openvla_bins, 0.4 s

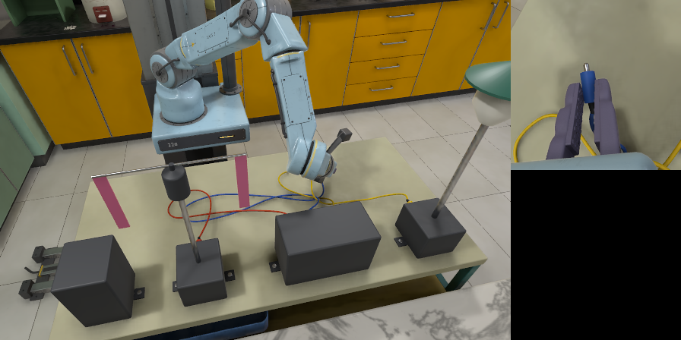R 202 -2 850, 48 13 87, 77 41 -49, 12. Base. Camera 631, -3 -73 -68

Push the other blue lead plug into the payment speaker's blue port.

75 135 103 130 171 165 1 128 128 128
